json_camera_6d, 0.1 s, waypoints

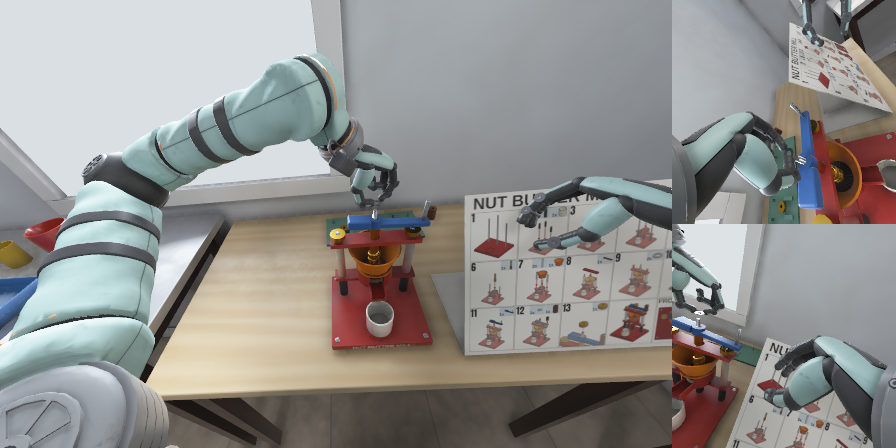R 264 9 294, -38 55 74, 13 -76 64, 26, tips 13 20 105, 20 59 105, 6 59 105. L 69 -35 387, 9 77 63, -86 38 -35, 5, tips 15 -27 91, 15 -50 92, 5 -37 54. Base. Head 28 29. Camera 1323, -9 -77 -63
{"right": {"position": [0.264, 0.009, 0.294], "rotation": [-0.917, -0.338, -0.213, 0.133, -0.760, 0.636], "gripper": 0.026, "thumb": [0.013, 0.020, 0.105], "index": [0.020, 0.059, 0.105], "middle": [0.006, 0.059, 0.105]}, "left": {"position": [0.069, -0.035, 0.387], "rotation": [0.509, 0.509, -0.695, -0.856, 0.383, -0.347], "gripper": 0.005, "thumb": [0.015, -0.027, 0.091], "index": [0.015, -0.050, 0.092], "middle": [0.005, -0.037, 0.054]}, "base": [0.000, 0.000, 0.000], "head": [0.489, 0.511]}

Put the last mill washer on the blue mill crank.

{"right": {"position": [0.264, 0.009, 0.295], "rotation": [-0.917, -0.338, -0.213, 0.133, -0.760, 0.636], "gripper": 0.026, "thumb": [0.013, 0.020, 0.105], "index": [0.020, 0.059, 0.105], "middle": [0.006, 0.058, 0.105]}, "left": {"position": [0.069, -0.032, 0.389], "rotation": [0.501, 0.506, -0.702, -0.861, 0.374, -0.345], "gripper": 0.001, "thumb": [0.015, -0.030, 0.089], "index": [0.015, -0.046, 0.090], "middle": [0.005, -0.037, 0.055]}, "base": [0.000, 0.000, 0.001], "head": [0.472, 0.514]}
